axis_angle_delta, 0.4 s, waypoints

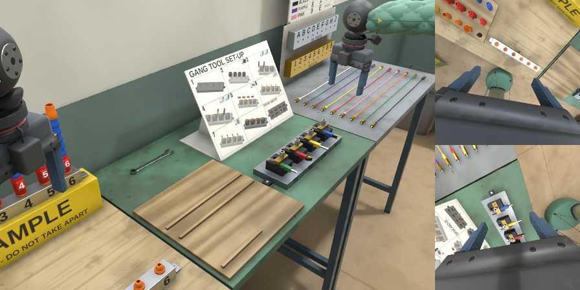R 424 -899 1082, 0 -1 -100, -89 46 -1, 90. L 743 6 1208, 0 0 -100, 0 -100 0, 110. Camera 350 267 1559, 33 -78 -53, -92 -40 0

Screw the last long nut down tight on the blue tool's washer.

right position: -0.9 0.2 0.2; rotation: 0.04 0.02 1.00 9.2
left position: 0.1 -0.1 -0.1; rotation: 0.75 0.66 -0.09 0.1
